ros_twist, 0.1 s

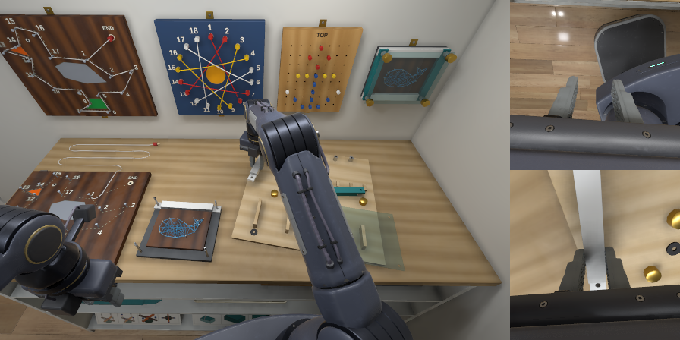R 639 -205 66, 0 0 -100, -62 -79 0, 23. L 254 200 221, 0 0 -100, -34 -94 0, 40. Base. Head -16 47. Camera 49 -22 703, 65 -19 -73, -28 -96 0

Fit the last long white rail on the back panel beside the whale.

right_twist: {linear: {x: -0.065, y: 0.075, z: 0.132}, angular: {x: 0.00, y: 0.00, z: 0.59}}
right_gripper: {position: 0.013}
left_twist: {linear: {x: 0.000, y: 0.000, z: 0.000}, angular: {x: 0.00, y: 0.00, z: 0.00}}
left_gripper: {position: 0.040}
cmd_vel: {linear: {x: 0.000, y: 0.000}, angular: {z: 0.00}}
head: {pan: 0.00, tilt: 0.00}
